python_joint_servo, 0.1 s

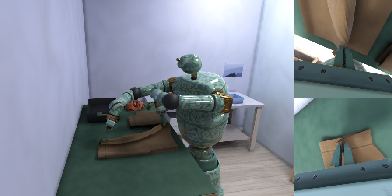R joints 94 18 -83 67 -135 73 -126, 721 -70 56, 48 20 -86, -29 -89 -37, 8. L joints 110 -11 -96 101 -115 122 -127, 311 -49 86, -10 35 -93, -30 -90 -30, 4. Torso joints 213. Base. Camera 1032 1033 677, -45 -84 -30, -88 47 1
right.servo_j([1.639, 0.306, -1.442, 1.162, -2.365, 1.280, -2.200])
right.gripper.move(0.008)
left.servo_j([1.925, -0.185, -1.679, 1.765, -1.999, 2.128, -2.224])
left.gripper.move(0.004)
torso.move(0.213)
base.move(0.000, 0.000, 0.000)

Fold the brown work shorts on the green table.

right.servo_j([1.595, 0.348, -1.408, 1.202, -2.364, 1.213, -2.171])
left.servo_j([1.906, -0.257, -1.735, 1.690, -2.006, 2.124, -2.229])
left.gripper.move(0.000)
